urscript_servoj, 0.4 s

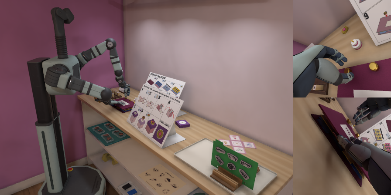R joints 67 -4 69 97 23 56 -72, 345 201 3, 14 14 -98, 66 72 20, 41, tips 58 74 73, 29 123 78, 5 132 82, -20 125 78. L joints 124 5 -2 117 34 11 63, 439 364 72, 0 0 -100, -39 -92 0, 29, tips 13 -19 104, 20 -60 106, 5 -60 105, -8 -34 56. Torso joints 776. Base. Camera 556 -1409 690, 3 94 -34, 100 -3 0
servoj([1.1721, -0.0765, 1.2117, 1.6860, 0.3942, 0.9833, -1.2590]) # right
rq_move(125) # right
set_thumb([0.058, 0.074, 0.073]) # right
set_index([0.029, 0.123, 0.078]) # right
set_middle([0.005, 0.132, 0.082]) # right
set_ring([-0.020, 0.125, 0.078]) # right
servoj([2.1582, 0.0895, -0.0280, 2.0448, 0.5975, 0.1982, 1.1041]) # left
rq_move(164) # left
set_thumb([0.013, -0.019, 0.104]) # left
set_index([0.020, -0.060, 0.106]) # left
set_middle([0.005, -0.060, 0.105]) # left
set_ring([-0.008, -0.034, 0.056]) # left
set_torso([0.776])
set_base([0.000, 0.000, 0.0000])

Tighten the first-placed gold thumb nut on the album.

servoj([1.1564, -0.0770, 1.2335, 1.6689, 0.4401, 0.9690, -1.2510]) # right
rq_move(173) # right
set_thumb([0.057, 0.073, 0.073]) # right
set_index([0.028, 0.122, 0.079]) # right
set_middle([0.005, 0.122, 0.093]) # right
set_ring([-0.020, 0.124, 0.078]) # right
servoj([2.0675, 0.1259, 0.0566, 1.7461, 0.8050, -0.4022, 1.5743]) # left
set_thumb([0.013, -0.019, 0.105]) # left
